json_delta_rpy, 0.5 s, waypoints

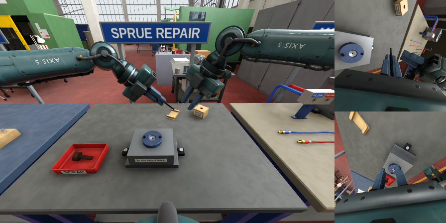R 470 -75 236, 13 39 -91, -75 -57 -35, 27. L 471 21 246, 12 -70 -70, 5 -70 71, 4. Base. Head 0 34. Camera 118 0 442, 82 0 -57, 0 -100 0

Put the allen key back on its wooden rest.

{"right": {"position": {"x": 16.8, "y": 7.0, "z": 13.8}, "rotation": {"roll": -6.1, "pitch": 11.8, "yaw": -24.6}}, "left": {"position": {"x": 0.6, "y": -4.1, "z": -4.8}, "rotation": {"roll": 0.0, "pitch": -0.1, "yaw": -0.1}, "grip": 0.00}, "base": {"forward": -0.1, "left": 0.0, "turn_left": 0.0}, "head": {"pan": 0.1, "tilt": -0.1}}
